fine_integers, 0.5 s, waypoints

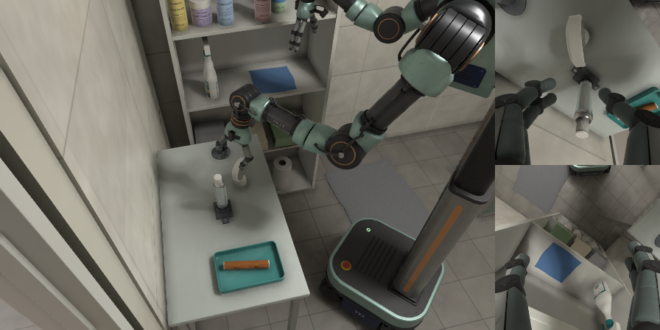R 605 -142 331, 0 0 -100, 0 100 0, 126, tips 0 -75 146, 12 74 147, -12 74 147. L 535 394 177, 11 21 -97, -99 4 -10, 56, tips 0 37 145, 12 -36 146, -12 -36 146. Base. Camera -27 1001 1069, 43 -51 -74, -80 -60 -4
60533,-14151,33124,1,-31391,29,12610,0,-7489,14558,1151,7363,14674,-1151,7363,14674,53484,39427,17708,-20297,20926,1104,5648,0,3723,14497,1151,-3626,14605,-1152,-3644,14644,0,0,0

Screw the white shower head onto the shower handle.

60463,-14148,33165,2,-31404,14,12610,0,-7487,14560,1151,7360,14675,-1152,7360,14675,54593,35385,15665,-23140,20015,-915,5738,0,3771,14500,1152,-3674,14603,-1152,-3704,14646,6,1,-2
